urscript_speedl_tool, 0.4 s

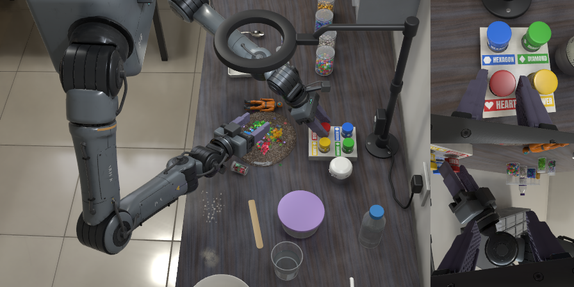R 6 1353 1027, 66 22 72, -75 17 63, 60. L 201 1442 1073, 56 81 -17, -29 0 -96, 38. Base. Camera 1498, -6 81 58, 100 8 0

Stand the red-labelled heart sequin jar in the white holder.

speedl(in_tool([-0.007, -0.002, -0.048, 0.00, 0.00, 0.00]), a=5) # right
rq_move(64) # right
speedl(in_tool([0.034, -0.059, -0.107, 0.00, 0.00, 0.00]), a=5) # left
rq_move(65) # left
set_base([0.000, 0.000, 0.000])
